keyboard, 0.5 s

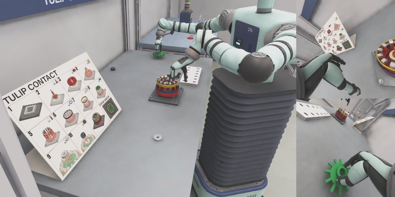R 83 518 1538, 7 100 -3, -49 0 -87, 18, tips 13 17 105, 13 60 105, 5 37 54. L 128 413 841, -1 100 0, 94 1 35, 51, tips 13 4 105, 13 -82 105, 5 -36 63. Base. Camera 563, 0 51 86, 100 -1 0

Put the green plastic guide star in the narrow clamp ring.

R> d4 r44 s129 x15 middle 0 1 -1 L> r9 w1
